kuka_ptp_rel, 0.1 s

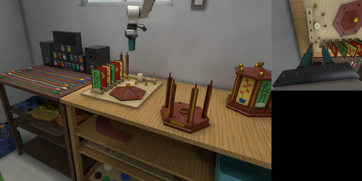R joints 33 96 -120 73 -74 63 115, 885 22 230, -1 0 -100, -99 -17 1, 34. Torso joints 536. Base. Camera -140 -537 415, 82 42 -39, 46 -89 3

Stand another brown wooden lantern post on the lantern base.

PTP_REL {A1 -2.67, A2 -1.10, A3 0.08, A4 -3.45, A5 0.71, A6 0.29, A7 1.67}
